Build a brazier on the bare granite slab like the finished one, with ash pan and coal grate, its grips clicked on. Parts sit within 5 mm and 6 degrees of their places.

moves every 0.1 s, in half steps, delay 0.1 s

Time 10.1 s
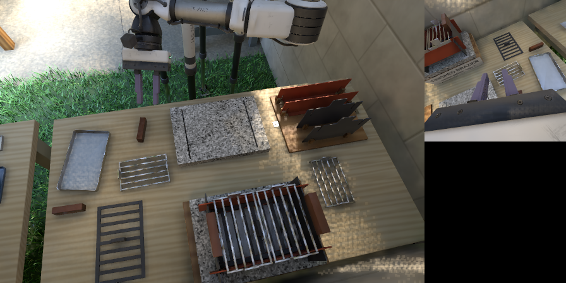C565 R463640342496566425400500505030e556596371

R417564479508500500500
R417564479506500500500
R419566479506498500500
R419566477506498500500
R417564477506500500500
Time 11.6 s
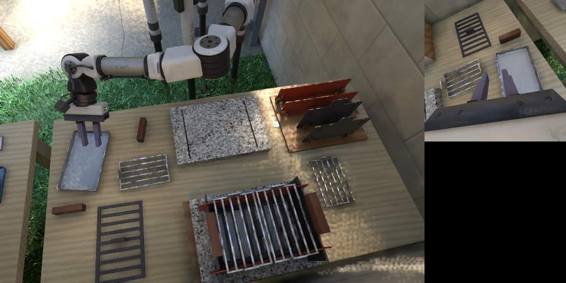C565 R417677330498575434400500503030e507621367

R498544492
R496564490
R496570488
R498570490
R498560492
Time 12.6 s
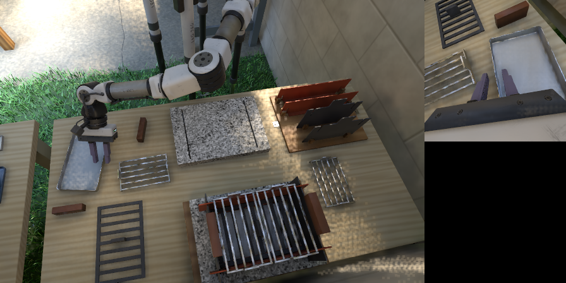C565 R416703326498576435400500503030e504635367

hold
hold
hold
R500500500500500500470
hold
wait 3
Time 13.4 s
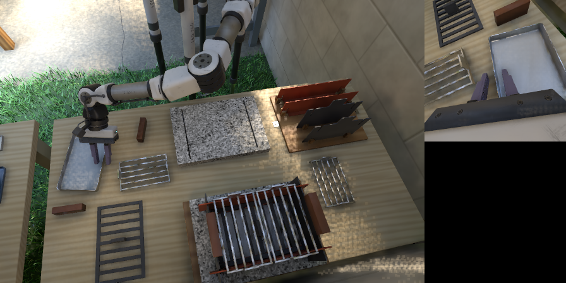C565 R416704326498575434400500503025e503636367

hold
hold
hold
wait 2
R502476500
R508450502500502500500
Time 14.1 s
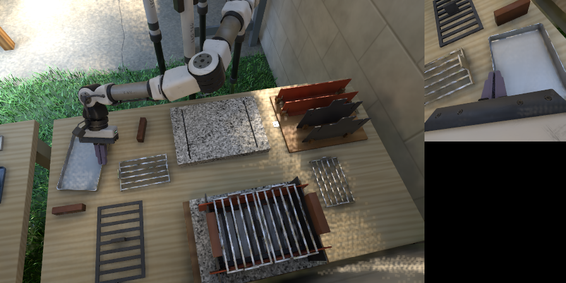C565 R416704326498575434400500503002e503636367

R528432505500512502500
R556434508500522502500
R580454509500530502500
R592476513500536502500
R598488515500538500500e640468495
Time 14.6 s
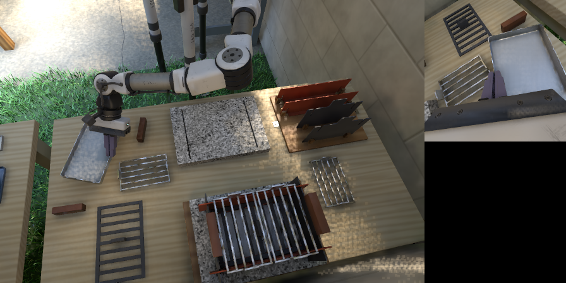C565 R429690328486575436402500522002e521626363

R597488517500538500500e642470507
R597488517500538500500e641474519
R597488517500538502500e639470533
R597488517500538502500
R597488517500538500500
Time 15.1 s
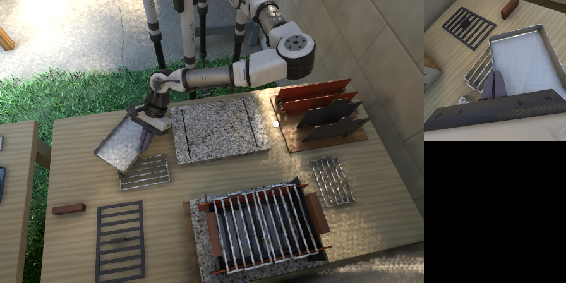C565 R456687333464575445417501555002e559618366

R597488517502538500500
R599488520502538500500e605446576
R601488520500536502500e597450583
R599488520500536500500e591472585
R591490517502534500500e577488579
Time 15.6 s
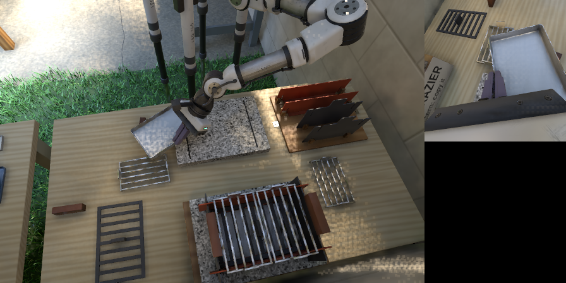C565 R482684338447576461441501581002e590606384

R584490515502532502500e573516573
R586490513500532502500e579558575
R594492515500534502500e579586581
R589504517500532502500e563590574
R571526517502526502500
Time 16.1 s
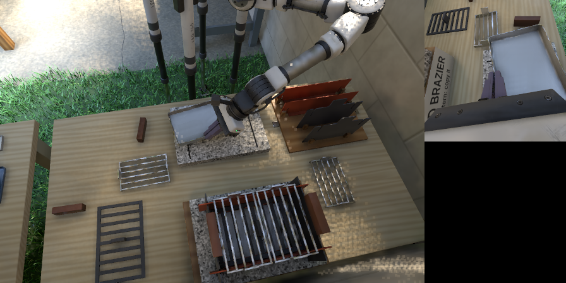C565 R506682342438576480470501595002e611615405

R546542512502518500500
R522546505
R508534502502502500500
R502514500
R500502500
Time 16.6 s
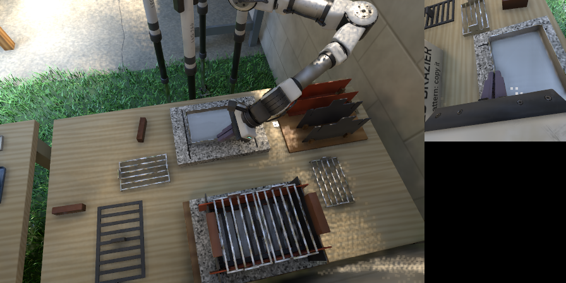C565 R515692344436576487481501598002e617629412

hold
hold
R500508500504500502500
R500518498506502504500
R500520498
R500514500
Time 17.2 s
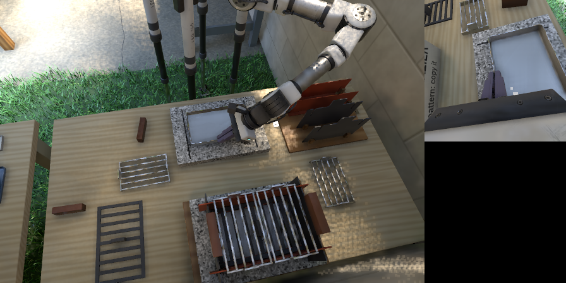C565 R515694344435575489481499598002e616632412

R500512502
R500510502
R500506500
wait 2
R500500500
hold
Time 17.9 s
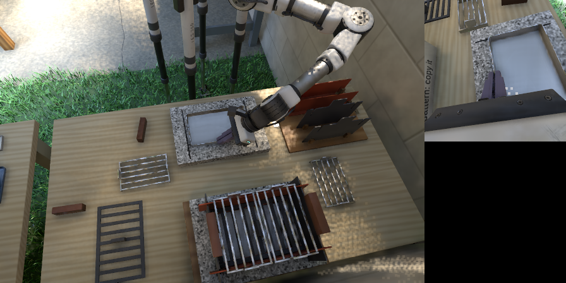C565 R515696344435575489482498598002e616633411

hold
hold
R500498500
hold
hold
hold
R500500500500500500528
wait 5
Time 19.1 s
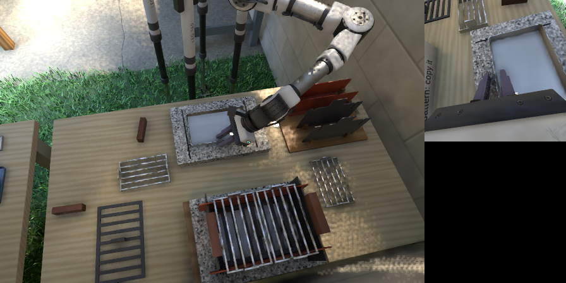C565 R514696344435575489482498598029e616633411

R500496500
R500476500
R506454500
R526434503
R550426504
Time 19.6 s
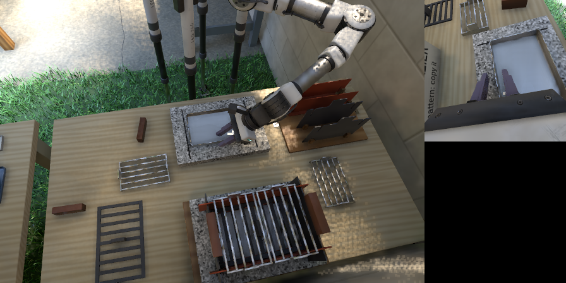C565 R515691344434575489482498598030e617631412

R578442507
R600462510500500502500
R608474510
R610476510
R608478510500500500500
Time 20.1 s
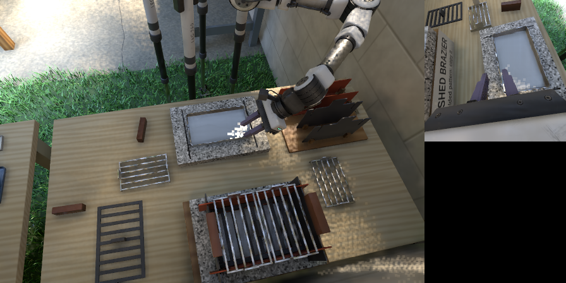C565 R537677346434574489481498598030e623629429

R608478510
R610478512
R610478512500500500500
R610478510
R608478510
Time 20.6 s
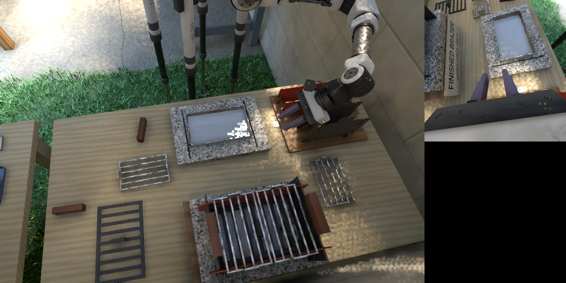C565 R566671349434574488481499598030e625630444

R608476510500500500500
R608476510
R610478510500500500500e500486502
R608478510
R602480510500500500500
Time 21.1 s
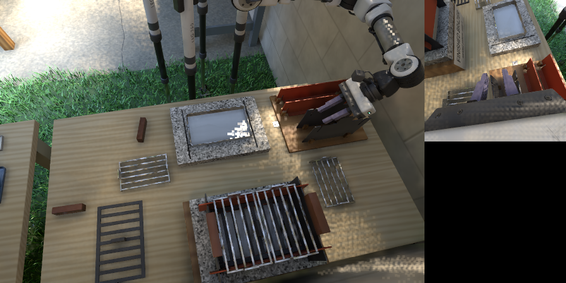C565 R596664352433573488481499598030e626629448

R590482507
R570486504
R548490504
R522496501
R506498500
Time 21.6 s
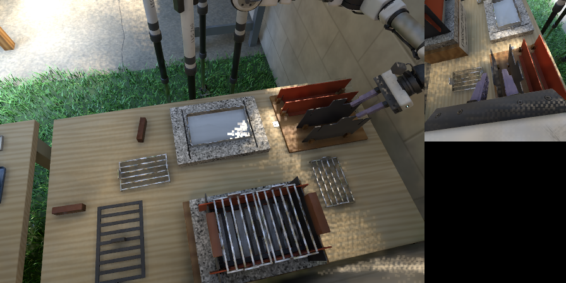C565 R618659354433573487481500598030e625627445

hold
hold
R482516493
R466532487
R464540489
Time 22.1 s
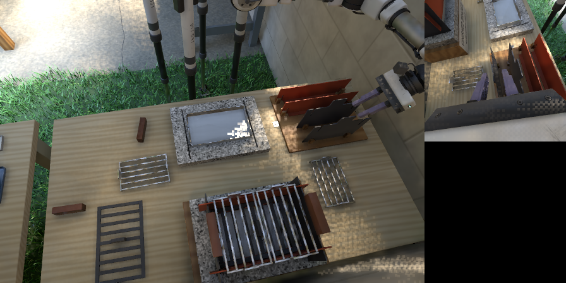C565 R617660353433573487481500598030e625627445

R472540491498500500500
R482538495
R490538498e500516504
R494538498e500512500
R496534500
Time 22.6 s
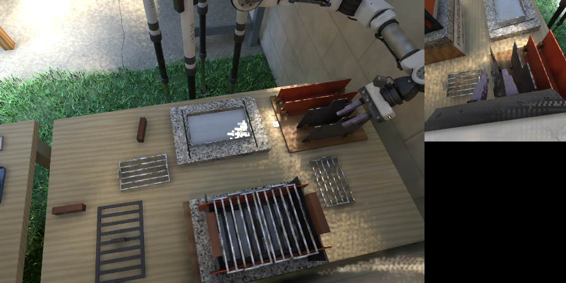C565 R610671351433573487481500598030e626633445

R498520500
hold
hold
R500500500500500500470
hold
hold
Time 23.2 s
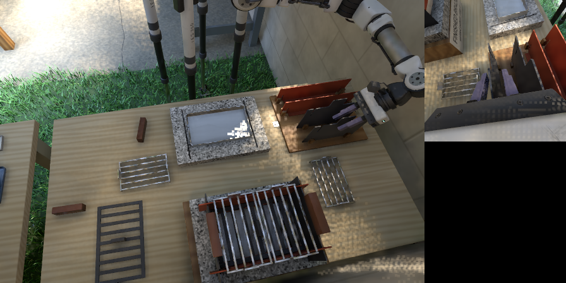C565 R610676351433573487481500598030e625635446

hold
hold
hold
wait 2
R500476500
R500450500
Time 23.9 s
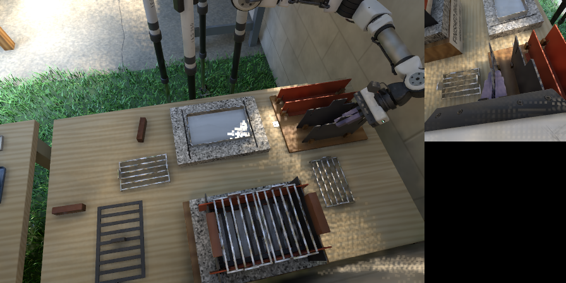C565 R610676351433573487481500598003e625635445

R494420498500498500500
R482406493500494500500
R456410486498484500500
R431426482498474500500e499456528
R415442477500470500500e497458530
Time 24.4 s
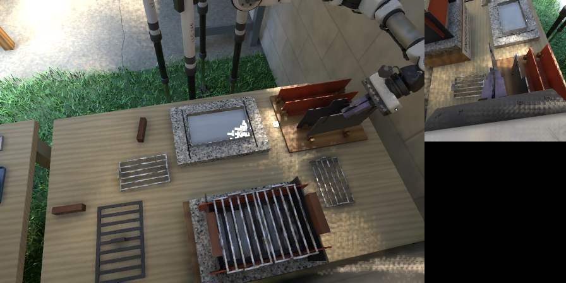C565 R605657349434573483475500597003e626626447

R407452475500468500500e495456524
R405456475500466502500e493454520
R405456475498466502500e491448516
R405456475498466500500e486434506
R405458477500466500500e480422499
